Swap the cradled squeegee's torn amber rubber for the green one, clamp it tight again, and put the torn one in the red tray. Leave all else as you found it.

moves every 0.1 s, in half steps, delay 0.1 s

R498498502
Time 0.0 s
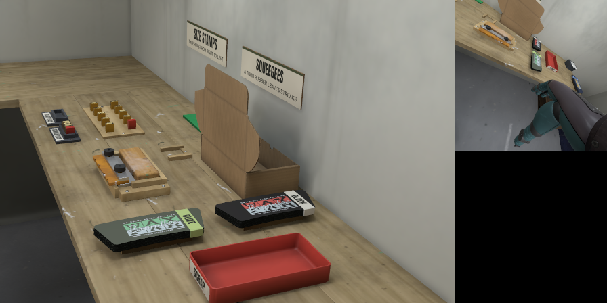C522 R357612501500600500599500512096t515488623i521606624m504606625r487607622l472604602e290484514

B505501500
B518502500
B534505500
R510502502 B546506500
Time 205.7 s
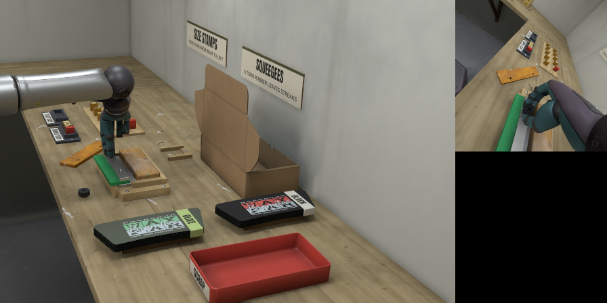C522 R433644599500600498484502599021t515528624i524564625m506564625r490540561l479540555e373589522

R498498502504638499500e420360484
R498498502505626497500
R498500502503614497500t502509498r500501498l500501499
R498500502502602498500e459318634
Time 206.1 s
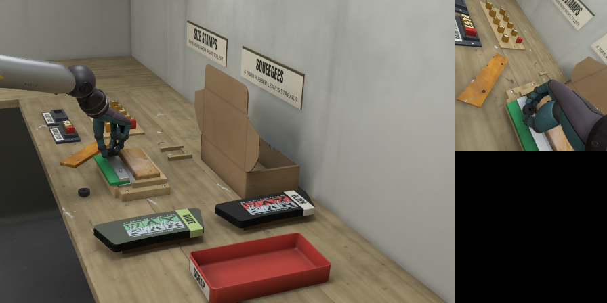C522 R433644599499600498558502581021t514528624i523563625m506564625r490540558l479540553e359568517

R498500502502592498500
R498498500502584498500r499501499l500501499
R498498500500582498500e466392704
R498496500500582498500
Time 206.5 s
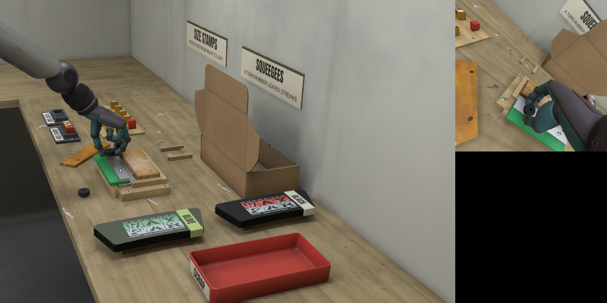C522 R432644599499600499591501541020t514529624i523563625m506564625r490541557l478541551e353540541

R500494500500584498500m500495499r500502499
R500494500500586498500e486476626
R500494500498600498500
R502496500498620498500
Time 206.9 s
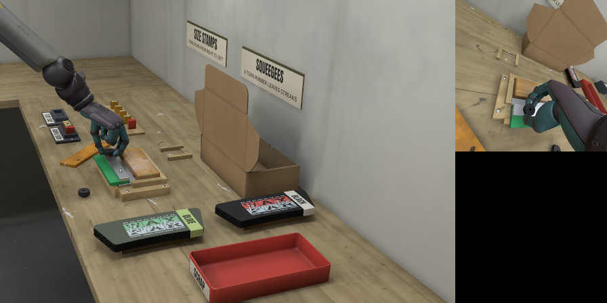C522 R432644599499600501600501494020t514529624i523564625m506565625r490543556l478542551e348530569

R502496500498640498500
R500496500498650498500e555546574
R498496500498654500500
R496498501498656502500t506510498
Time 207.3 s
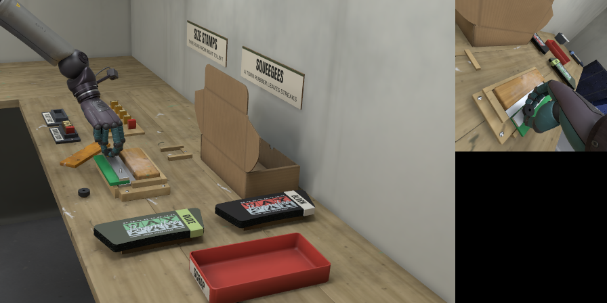C522 R433644599501600501567500426020t512528624i523563625m506563625r490543556l478542551e352533583

R497498503500656502500t508510498m500498500
R499500504500654502500t510510498e583590539
R499500504500624502500
R499500504500576502500
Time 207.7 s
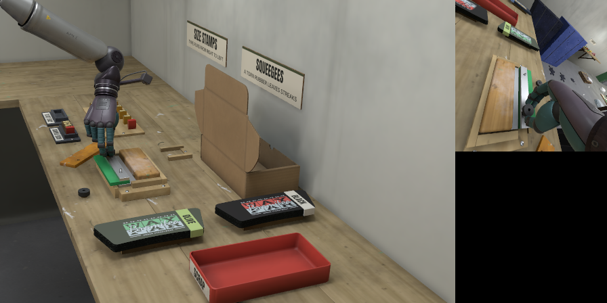C522 R433643599501600500486500401021t512528624i524563625m506564626r490543556l478542551e364544592

Rt505508498
Rt505509498m500493497
hold
hold
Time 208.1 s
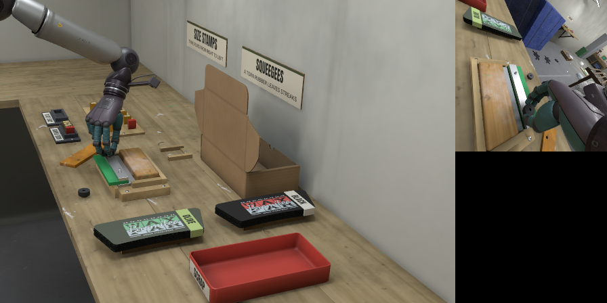C522 R433644599500600499464499407020t515529624i524563625m506565626r490543556l478542551e369550594

hold
R496500499502528500500
R496500499502552500500
R498500498500550500500
hold
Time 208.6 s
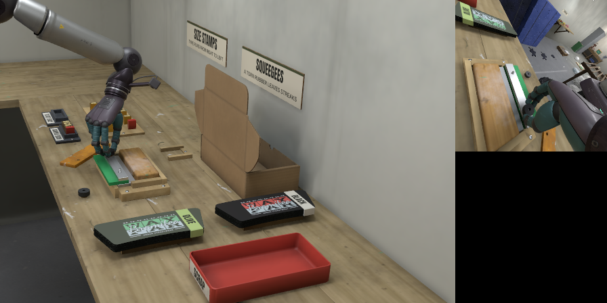C522 R432644600500600500453500412020t515529624i524564625m506564625r490543556l478541551e371552594

hold
hold
hold
hold
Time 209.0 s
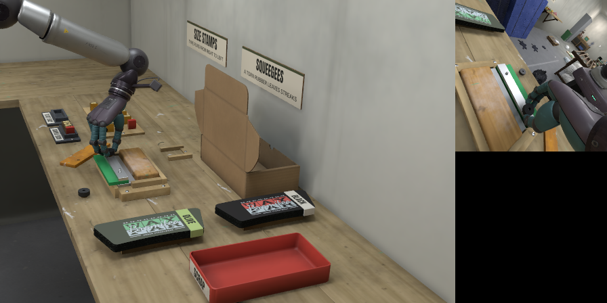C522 R432644600500600499442499419020t514529624i524564625m506564625r490543556l478542551e372555594

hold
Rt503505499i499497499m500498499
Rt501500500i500501500m500499500
R498498498t500498500i500502500m500502500
Rt501496500i500504500m500504500
Rt501492500i500508500m500509500r500499502l500499501
Rt502493500r500496503l501497503
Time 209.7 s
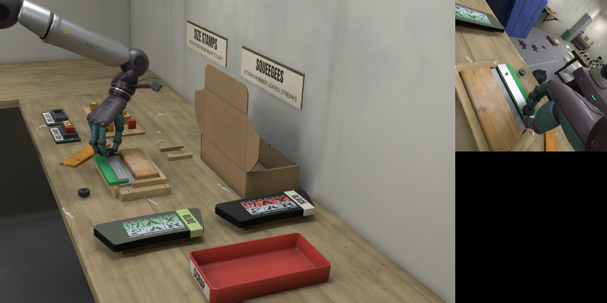C522 R433644599500600499442499419027t513525624i524567625m506567625r490543556l478541551e373555594

Rt501496500r500499505l501498505
Ri500502500r500499504l500499503
R498496498r500501505l500500502
R498490498l500500502
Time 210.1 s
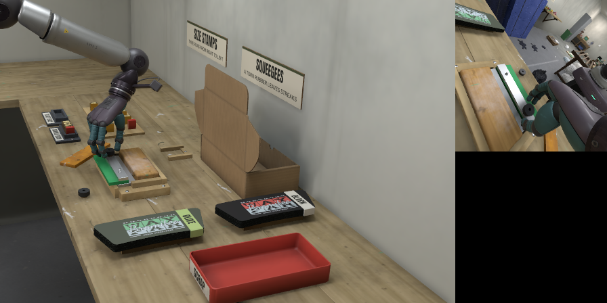C522 R433644599500600499442499419039t515519624i524573625m506574626r490541561l478539555e373555594

R497480495500494500500t500501500r500500503
R496472491500482500500l501500502
R494468482500460500500r500500502e471460485
R492468472502434500500r500499501l500500502
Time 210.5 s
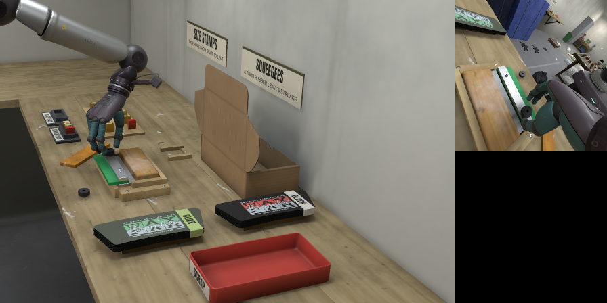C522 R432641599500600499447499415039t515520624i524574625m506574626r490541565l479539558e371553594

R488476460502408500500
R486484454500388500500l500500501
R483490449498374500500
R483494447498368500500e409420440
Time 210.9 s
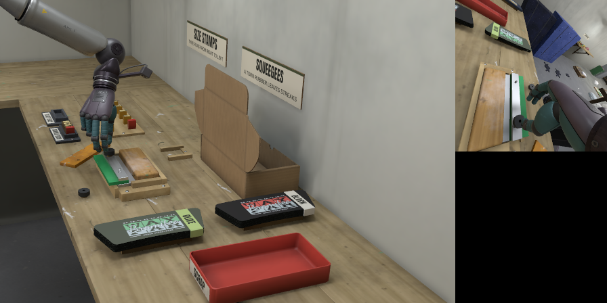C522 R431637592500600500496500400039t515520624i524574625m506574626r490540566l478539559e362541589

R481496447500366500500e407428432
R481498447500366500500e410438428
R481498448500366500500e413450431
R479500448500368500500e424462429
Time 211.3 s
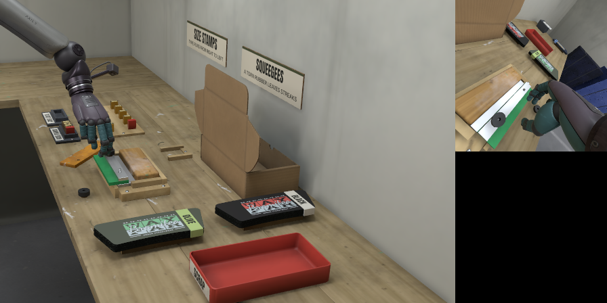C522 R429637584500600500567500426039t515520624i524574625m506574626r490540566l479539559e347529579

R480500452500380500500e443476426
R485500460500400500500
R489500467500418498500
R493502470500430498500
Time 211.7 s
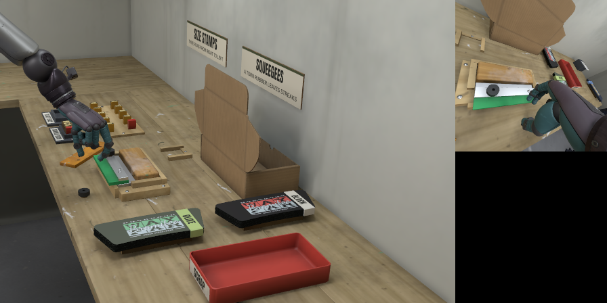C522 R426637577499600499598501483039t515520624i524574625m506574626r490540566l479539559e337524567

R493506470500432498500e490532362
R493512468502430498500e493554332
R493518468502424498500e493584306
R492522465502422498500e491612297
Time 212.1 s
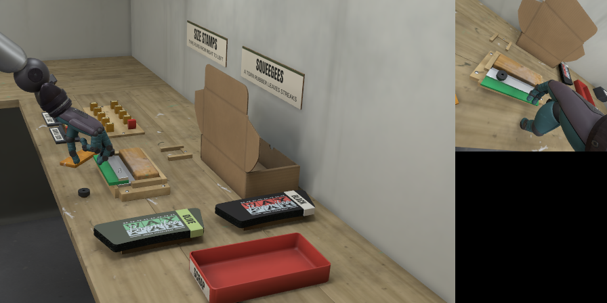C522 R425639572499600499597502522039t515520624i524574625m506574626r490540566l479539559e335528546

R492532461502414498500e492646299
R490540461500410498500e494672318
R492542465502422498500e499658362
R492534473501440496500e502624410
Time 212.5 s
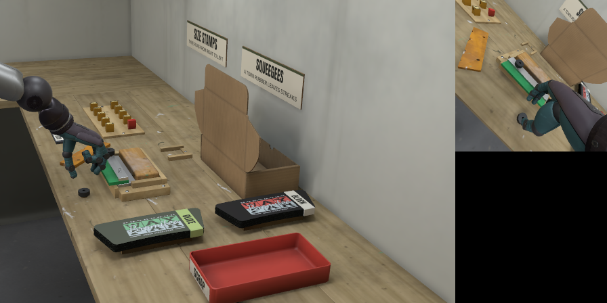C522 R423645566499600499576501565039t515520624i524574625m506574626r490540566l479539559e335549514

R493520486500464498500
R495510495
hold
R498500500500498500500
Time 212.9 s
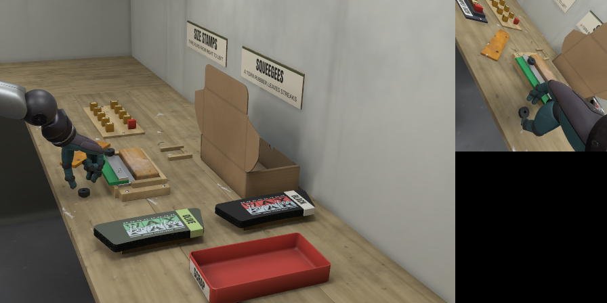C522 R423649563500600500561500580039t515520624i524574625m506574626r490540566l479539559e335565502

hold
hold
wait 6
R500506500
R502516500
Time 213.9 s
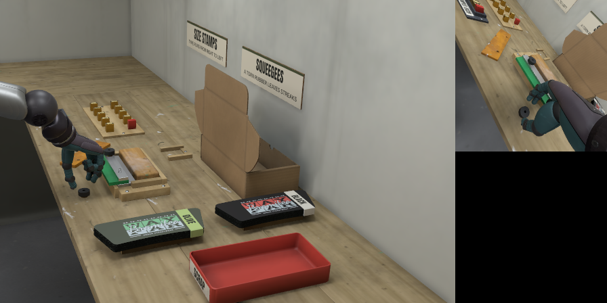C522 R423649563500600500560500580039t515520624i524574625m506574626r490540566l479539559e335565502

R502526498
R502532500
R500528500
R500520502
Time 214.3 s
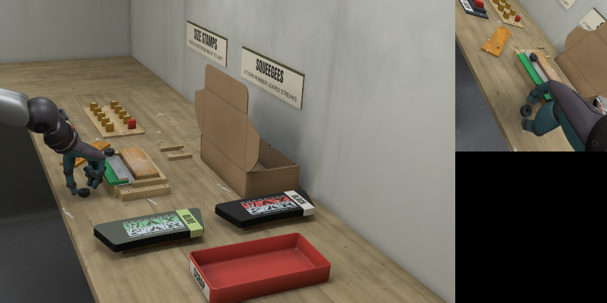C522 R423653563500600500560500580039t515520624i524574625m506574626r490540566l479539559e337567502

hold
R498504502
hold
hold
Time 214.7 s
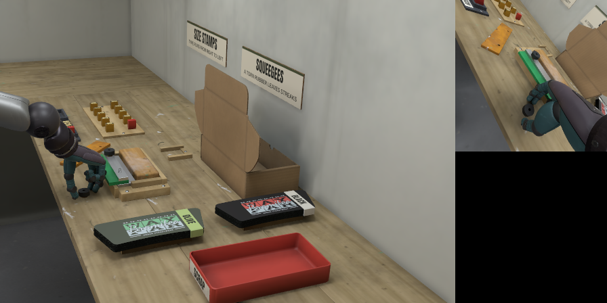C522 R423655563500600500560500580039t515520624i524574625m506574626r490540566l479539559e338568501

hold
Rt500505500i500495500m500495500
hold
Rt500505500i500495500m500494500
Rt500504500i500495500m500494500
Rt500504500i500495500m500494500
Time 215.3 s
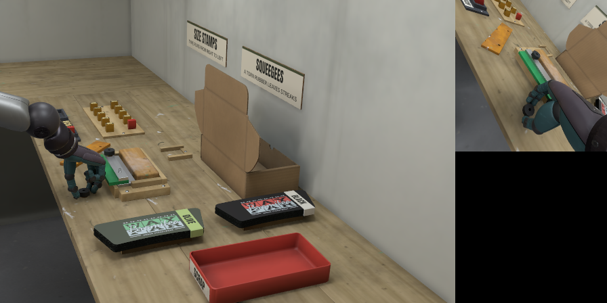C522 R423655563500600500560500580029t515525624i524569625m506569626r490540566l479539559e338568501

Rt500504500i500495500m500494500
Rt500499500i500495500m500499500
Ri500495500m500500499
Rt501507498i500499499m500496498
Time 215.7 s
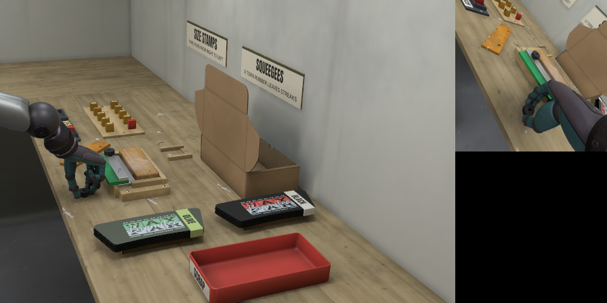C522 R423655563500600500560500580022t515526625i524563626m506564626r490540566l479539559e338568501

Rt501514497i499498499m500494498r500501498l501501498
Rt501511498i499499499m500495499r500500497
Rt501510498i499496499m499494498r500500497l501500497
R498494500t501510498r500500497l500500498
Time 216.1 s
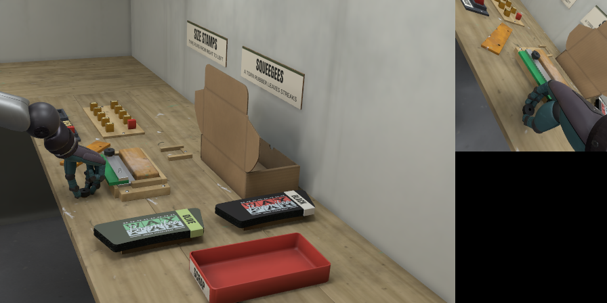C522 R423655563500600500560500580020t515528624i524563625m507564626r490540564l479540558e338568501

R498488500t501511497r500500497l500500498
R498474502r500500497l500500498
R498458502m500493497r500500497l500501498
R503442505500494500500t500511497i499495498l500501498
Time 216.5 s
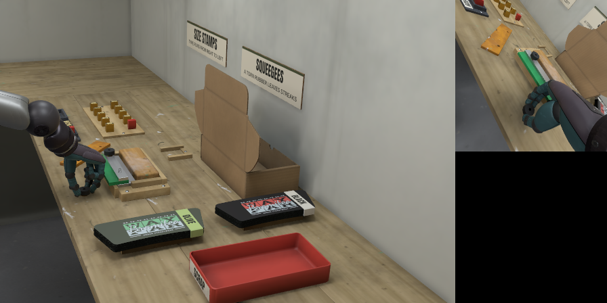C522 R424654563500600500560500580020t515528624i524563625m506564626r490540560l479540555e337568502

R511426507500480500500r500501498l500501498
R524422514500458500500t500512497r500501498l500501498
R538426523500430500500l500501498
R553440530500406500500t500513497r499501499
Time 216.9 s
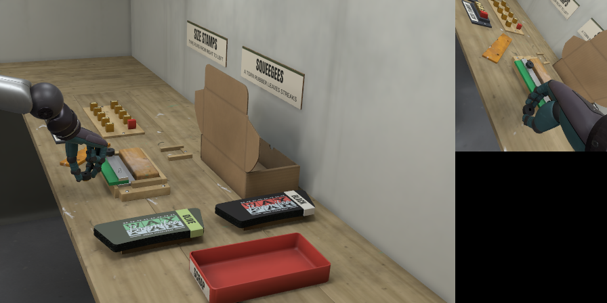C522 R425643564500600499552500585020t515528624i523563625m506563625r491541558l478541552e337567502

R563460537500386500500t500514496i500494499m500492497e646584560
R569478540500378502500r499501499e665584595
R569492540500374502500r500502499e669574633
R561500539500382502500i499495498e650560651
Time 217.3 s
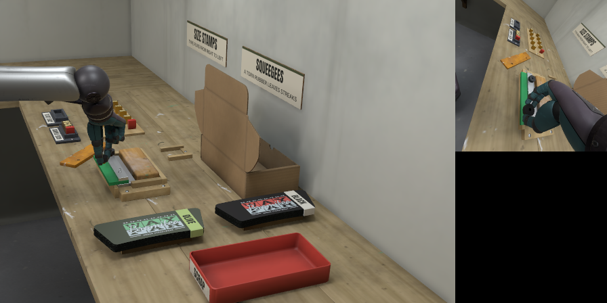C522 R435635569501600499496501600020t515528624i524562625m506563625r490542557l478542551e358579510

R552504534500400502500
R535508524500426502500
R521512515498454500500
R509514506498476500500
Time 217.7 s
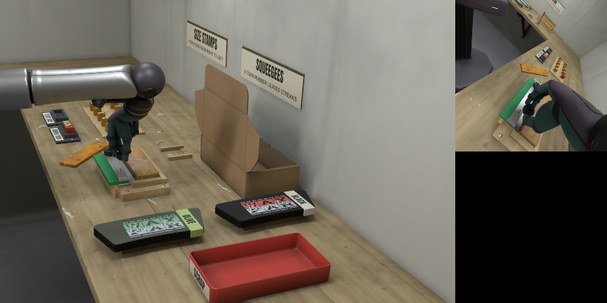C522 R445636575500600501440500580020t515528624i524562625m506563625r490543556l478542551e379587533

R502510502
R500506500
hold
hold
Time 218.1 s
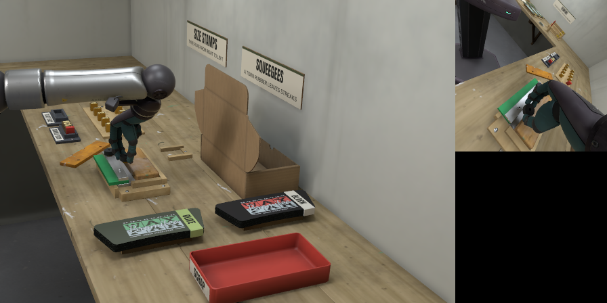C522 R446638576500600500432500573020t515528624i524562625m506563625r490543556l478542551e382589539

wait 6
R494502499
R488504497
R483506494
R479508493
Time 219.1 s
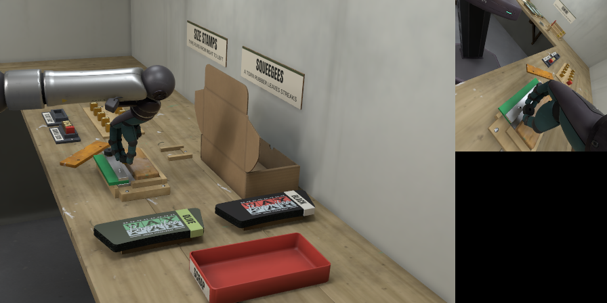C522 R446639576500600500432500573020t515528624i524562625m506563625r490543556l478542551e382589538

R481508494
R486508497
R492508498
R496508499
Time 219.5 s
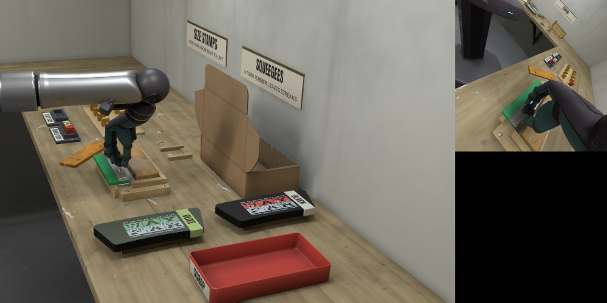C522 R443640574500600500432500573020t515528624i524562625m506563625r490543556l478542551e380589534

R496510499
R496510499
R498510500
R498508500
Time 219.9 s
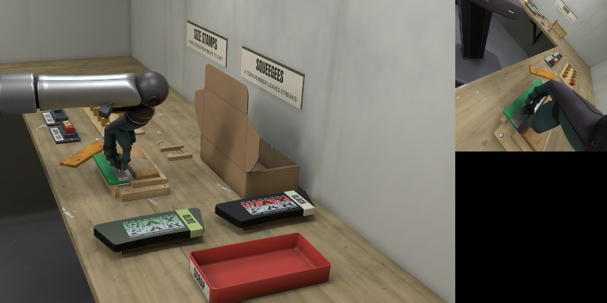C522 R443642574500600500432500573020t515528624i524562625m506563625r490543556l478542551e380589533

R498506500
hold
hold
hold
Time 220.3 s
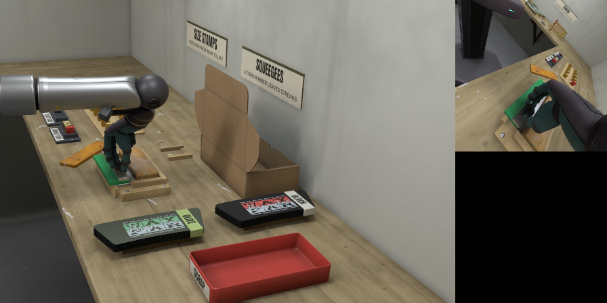C522 R443643574500600500432500573019t515528624i524562625m507563625r490543556l478542551e380590533

hold
Rt502515496i499495499m500491496
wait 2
R498500500500520500500
R498500500500544500500
R498500500500580500500e448492422
R498500500500610500500
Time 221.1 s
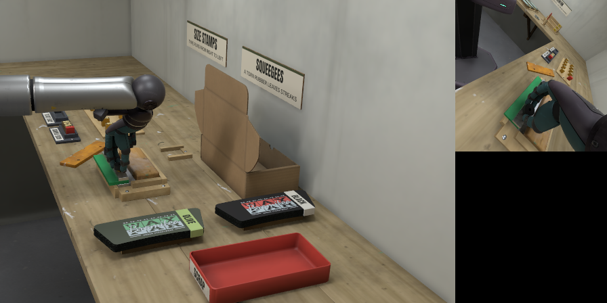C522 R443643574500600499443501582019t515528624i524562625m507563625r490543556l478542551e378589531

R498500500502630500500
R498500502502640498500
R498500502502644498500e398414434
R498500502502644498500
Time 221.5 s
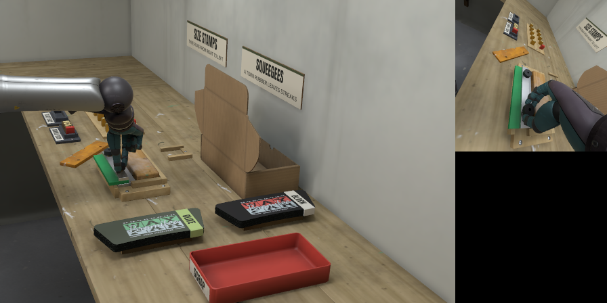C522 R443643574500600498512502599019t515528624i524562625m507563625r490543556l478542551e365583515

R498502502502638498500
R498502502502632498500
R496502501502618498500
R496502501500606498500
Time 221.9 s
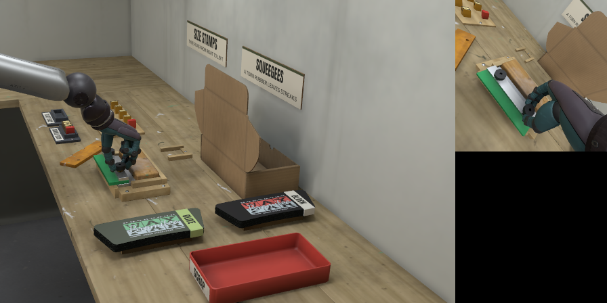C522 R443643575498600499578502562019t515528624i524562625m507563624r490543556l478542551e353561516

R496502499500596498500
R496502499498590498500e502398706
R496500499498586498500
R496500499500582498500
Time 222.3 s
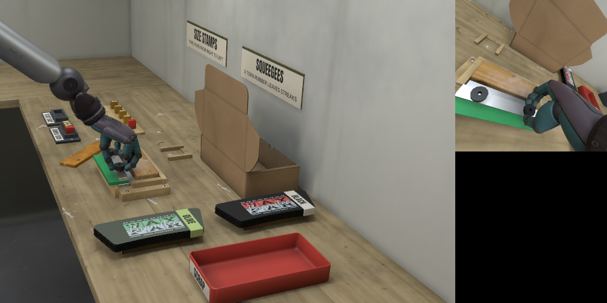C522 R443643575499600500599501512019t514528624i524562625m507563624r490543556l478542551e351537545

R498500500500584498500
R498500500498596500500
R498500500498614500500
R498500500496630499500e531532618
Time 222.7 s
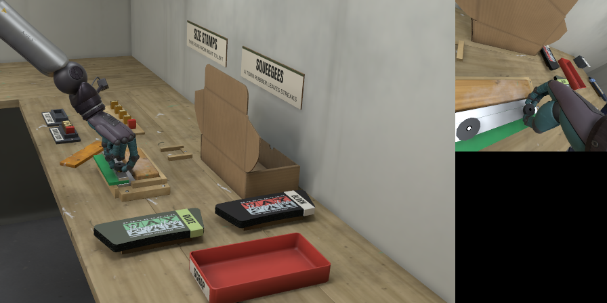C522 R443643574499600501593501462019t514528624i524562625m507563624r490543556l478542551e352532573

R498500500496638499500
R498500500496642499500
R498500500498644502500
R496500501498644502500
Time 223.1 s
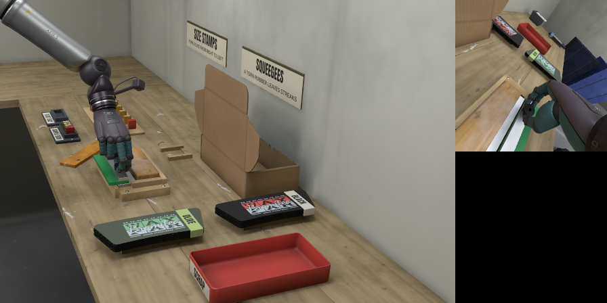C522 R444643574501600501539501408019t515528624i524562625m507563624r490543556l478542551e357538590

R495500503500642502500
R495500503500642502500e586604501
R495500503502640502500
R495500503501606504500
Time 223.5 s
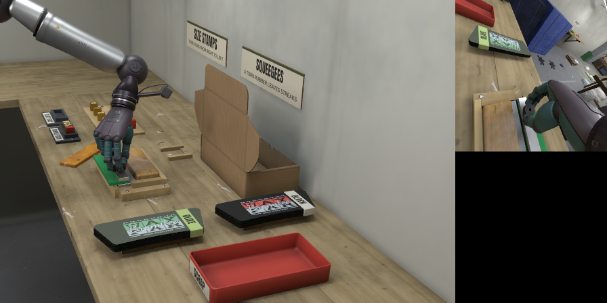C522 R444643574501600500459500409019t514528624i524562625m507563625r490543556l478542551e370552595

R495500503501562504500t503515496m499491497
hold
hold
hold
